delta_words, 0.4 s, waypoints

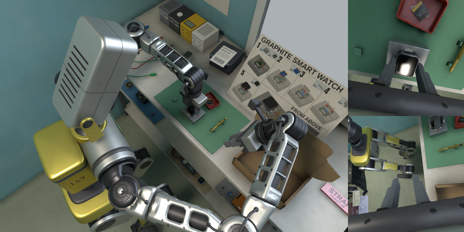R 140 768 351, -58 79 20, 64 30 70, 26. L 32 962 593, 0 100 0, 65 0 -76, 40. Base. Camera 1017, -4 86 50, 100 5 0

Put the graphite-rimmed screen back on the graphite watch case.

L right 1 down 7 close 40 B500500500
